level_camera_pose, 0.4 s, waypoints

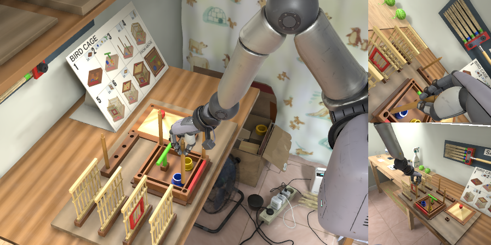R -2 807 787, -1 100 0, -92 -1 40, 3, tips 13 30 104, 19 43 104, 5 48 105, -8 32 52. Base. Camera 1019, 0 67 74, 100 0 0
R499702447499600500408499540003t500500500i500500500m500500500r500500500 B500500500

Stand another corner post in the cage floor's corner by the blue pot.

R501708446500600501408500540000t499510497i499498499m500493497
